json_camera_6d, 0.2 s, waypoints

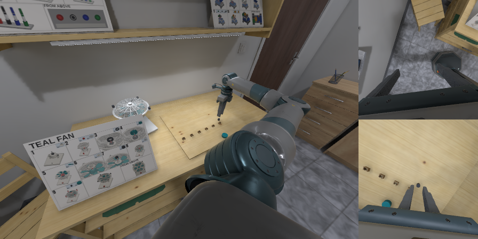R 303 -42 882, 1 77 64, 67 -48 57, 30. L -570 386 -119, 0 77 64, 56 -53 63, 128. Base. Head -56 40. Camera 605, 0 -77 -64
{"right": {"position": [0.303, -0.042, 0.882], "rotation": [-0.745, -0.426, 0.514, 0.668, -0.483, 0.567], "gripper": 0.030}, "left": {"position": [-0.570, 0.386, -0.119], "rotation": [-0.826, -0.362, 0.432, 0.564, -0.532, 0.631], "gripper": 0.128}, "base": [0.000, 0.000, 0.000], "head": [-0.971, 0.699]}

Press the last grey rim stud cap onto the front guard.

{"right": {"position": [0.302, -0.040, 0.884], "rotation": [-0.741, -0.429, 0.516, 0.671, -0.477, 0.567], "gripper": 0.030}, "left": {"position": [-0.570, 0.386, -0.119], "rotation": [-0.826, -0.362, 0.433, 0.564, -0.532, 0.631], "gripper": 0.128}, "base": [0.000, 0.000, 0.000], "head": [-0.970, 0.699]}
